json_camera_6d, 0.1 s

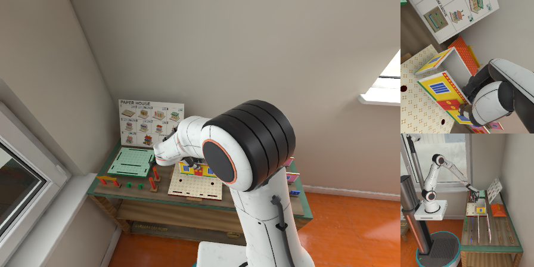R -9 155 858, 44 68 58, 10 -68 72, 1, tips 22 52 176, 33 74 178, 9 74 177, -14 60 80, -31 60 72. Base. Camera 1615, 0 -72 -70
{"arm": {"position": [-0.009, 0.155, 0.858], "rotation": [-0.892, 0.260, 0.370, 0.100, -0.684, 0.723], "gripper": 0.001, "thumb": [0.022, 0.052, 0.176], "index": [0.033, 0.074, 0.178], "middle": [0.009, 0.074, 0.177], "ring": [-0.014, 0.060, 0.080], "little": [-0.031, 0.060, 0.072]}, "base": [0.000, 0.000, 0.000]}

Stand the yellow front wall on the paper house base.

{"arm": {"position": [-0.016, 0.162, 0.871], "rotation": [-0.899, 0.243, 0.364, 0.101, -0.693, 0.714], "gripper": 0.000, "thumb": [0.023, 0.067, 0.170], "index": [0.031, 0.066, 0.175], "middle": [0.008, 0.068, 0.173], "ring": [-0.014, 0.060, 0.079], "little": [-0.031, 0.060, 0.072]}, "base": [0.000, 0.000, 0.000]}
